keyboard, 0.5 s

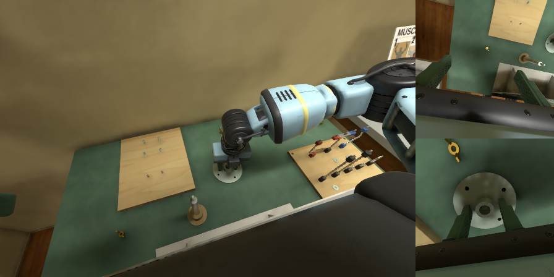R 71 495 260, 0 100 0, 100 0 9, 47. L -260 155 24, -8 97 24, 96 1 28, 110. Base. Head -16 52. Camera 504, 0 79 62, 100 0 0

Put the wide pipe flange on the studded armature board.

R> x37
